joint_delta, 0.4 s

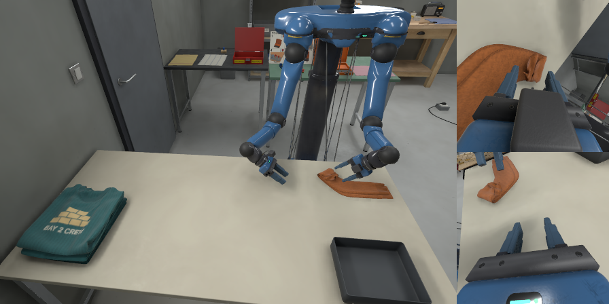R joints 29 20 78 59 -104 90, 553 -269 56, 26 81 -53, 95 -30 0, 45. L joints -9 28 78 42 -113 -23, 524 4 74, -30 -57 -77, -62 -49 61, 58. Torso joints 597. Base. Camera 1444 -432 907, -78 -9 -62, -9 100 -3

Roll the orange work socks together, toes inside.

L442455639361523510511 B500500500
